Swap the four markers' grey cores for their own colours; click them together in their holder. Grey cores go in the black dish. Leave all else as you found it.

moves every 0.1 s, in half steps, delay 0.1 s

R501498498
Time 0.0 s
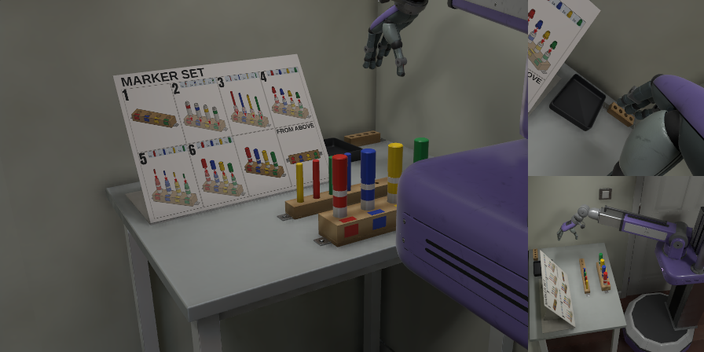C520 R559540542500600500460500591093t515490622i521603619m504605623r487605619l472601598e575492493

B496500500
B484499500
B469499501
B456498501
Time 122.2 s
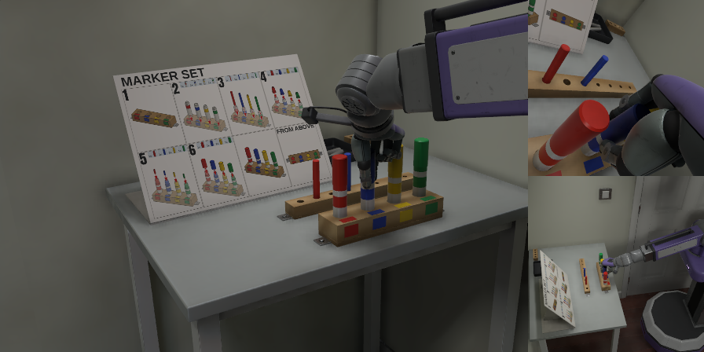C520 R538576471504599512533488594014t516537620i527567623m510567624r492528566l483531557e544524417

R494486486r500501498
R496486486t502520490i496482496m498482493
R498498495t501507497i499494499m500494498r500500499
R501506503496500500500t500499500i501500500m501500500r500499501
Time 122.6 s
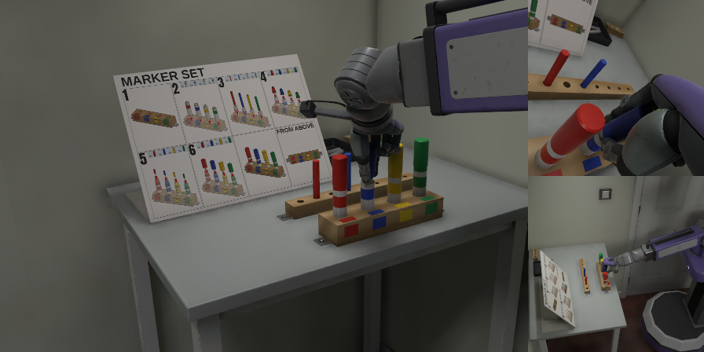C520 R538573470504599512533488594014t516540620i525569624m507568624r492529565l483531557e544522416

R504508509492500502500t500499500m501501500
R506508514488500505500i500499500
R507506517486500506500i499500500
R507504517486500504500t501500500i499501500m500500499
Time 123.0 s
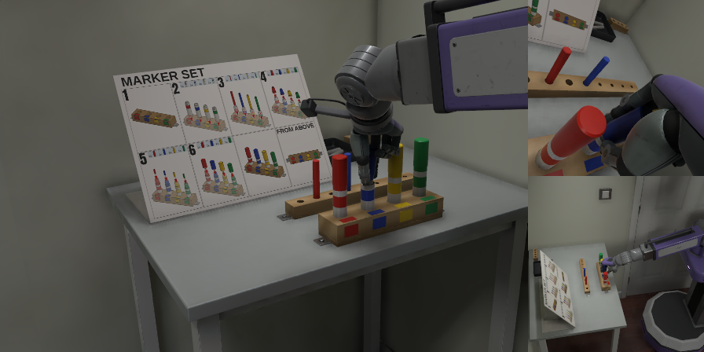C520 R538575471502600507533493594019t516537620i527571624m507570625r492528566l483531557e544522419

R505504512492500502500
R504502505t500499499i500502499m500502499
R502500501t500493500i500504500m500504500r500501502l500500502
Rt499487500i499504499m500504499r500500503l500499505
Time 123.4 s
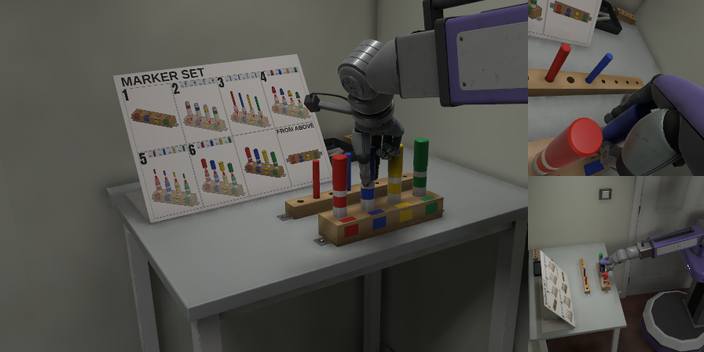C520 R539576474500600500533500594021t516535621i526572624m507571624r492528566l483531557e545522424

Rt499489501i498501499m499501499r499502506l499500509
Rt499494501i499498499m499498499r499501506l499500506
Ri499497500
Rt500500501r500501503l500501502
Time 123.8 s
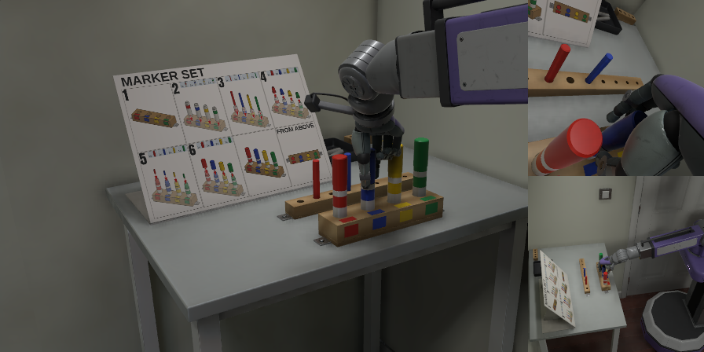C520 R539576474500600501533499594035t515524621i524574623m506573623r492529573l482531564e545522424

Rr500501503l500501502
R503496499500496500500r500502503l500502505
R502484501500482500500l500501505
R504472502500468500500
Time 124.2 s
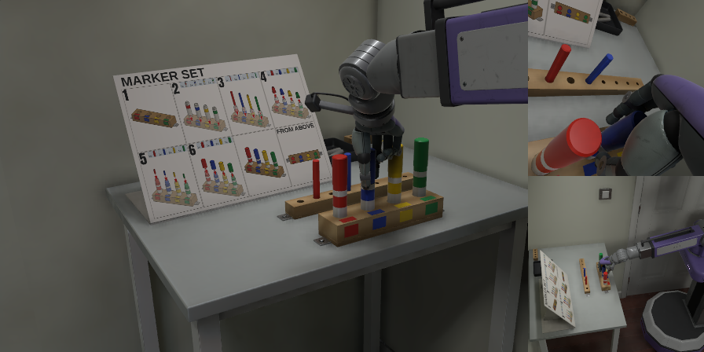C520 R539576474500600501531499595033t515524622i524572623m506572623r491531577l482532568e546522424

R504468502500460500500
R504472500500462500500
R503480499499476502500
hold
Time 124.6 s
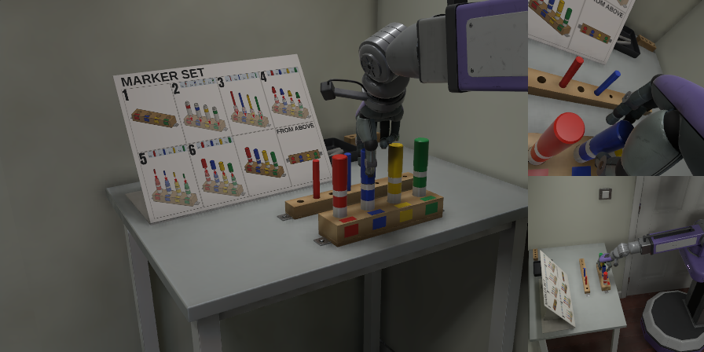C520 R539570474500600500505499600033t515524622i524572623m506572623r491531578l482532570e551517424

R500498500500498500500
R500500500
hold
Rt500504500i500498500m500497500
Rt500507500i500494500m500494500
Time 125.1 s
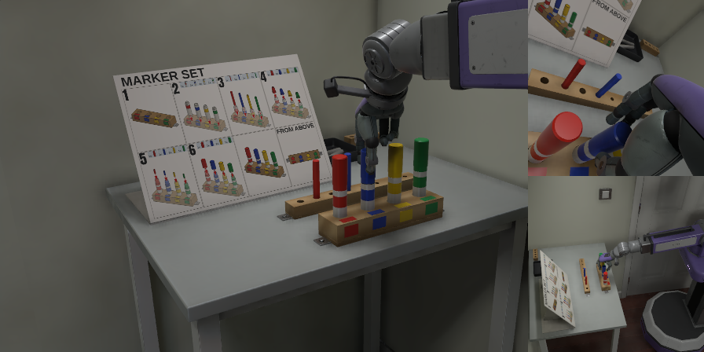C520 R539569474500600500503500600033t515524622i524572623m506572623r491531578l482532570e553516424

Rt500510500i500491500m500491500
Rt500505500i500490499m500490500
Rt500499500i500498500m500498500
Rt501507498i499499500m500500499l501500500
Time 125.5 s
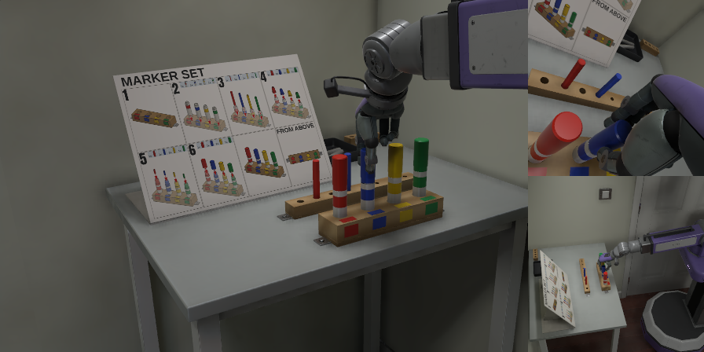C520 R539569474500600500503500600020t515529623i524565623m506564623r491531578l482532570e553516424

Rt502515495i499498499m500498498r500499496l501500497
Rt502518493i499494498m500494497l502499496
R503494499500492500500t501515495i499491498r500499496l502499496
R503484499500476500500i499489498m499492497r500499496l502499496
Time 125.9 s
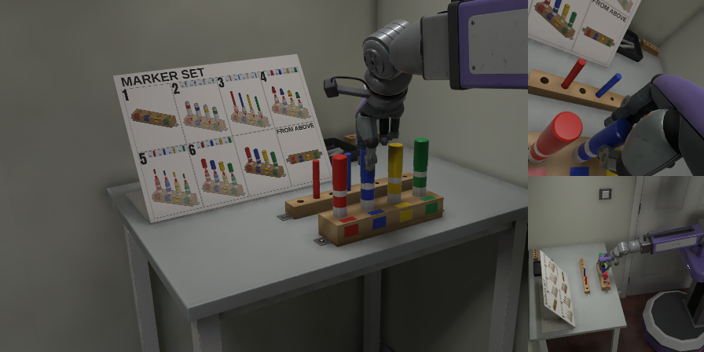C520 R539570474500600500503500600018t516532621i524566623m506565623r492531575l482532568e553516424

R503474499500464500500r500499496l501499496
R503468499499458502500i498491498r500499496l501499496
R502472501501466503500m500493498r500499496l501499496
Rt501515495r500499496
